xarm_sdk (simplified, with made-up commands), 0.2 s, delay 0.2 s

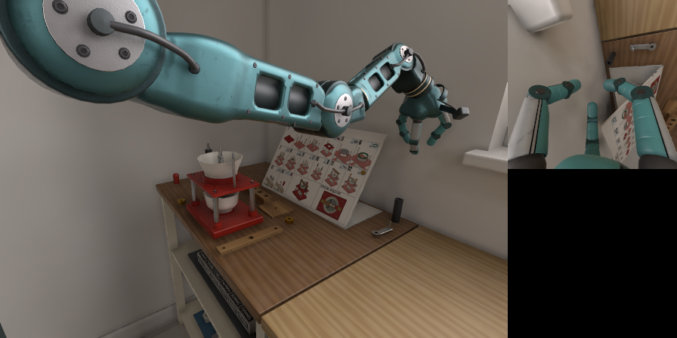R 801 45 258, 40 12 -91, -68 70 -21, 41, tips 0 -29 153, 25 14 153, -25 14 152. Base. Camera 60 -278 420, 53 79 -32, 83 -56 -1
arm.set_servo_cartesian([800.9, 45.2, 257.8, -167.0, 21.3, -131.0])
arm.set_gripper_position(238)
arm.move_thumb(0.0, -29.4, 152.7)
arm.move_index(24.8, 14.3, 153.0)
arm.move_middle(-25.0, 14.4, 152.4)
base.move(0.0, 0.0, 0.0)

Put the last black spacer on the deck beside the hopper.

arm.set_servo_cartesian([801.0, 45.2, 215.9, -167.0, 21.3, -131.0])
arm.set_gripper_position(239)
arm.move_thumb(0.0, -29.2, 152.6)
arm.move_index(24.5, 14.0, 152.9)
arm.move_middle(-25.1, 14.3, 152.4)
base.move(0.3, 0.0, 0.0)
